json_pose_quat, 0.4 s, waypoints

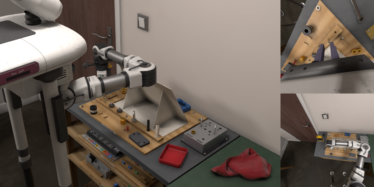R 627 213 110, -1 0 -100, 66 75 -1, 19. Base. Camera -409 -1055 1018, 63 60 -50, 69 -72 0
{"arm": {"position": [0.627, 0.213, 0.110], "rotation": [0.003, -0.351, -0.936, 0.003], "gripper": 0.019}, "base": [0.000, 0.000, 0.000]}

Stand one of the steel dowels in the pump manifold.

{"arm": {"position": [0.637, 0.211, 0.059], "rotation": [0.001, -0.356, -0.935, -0.001]}}
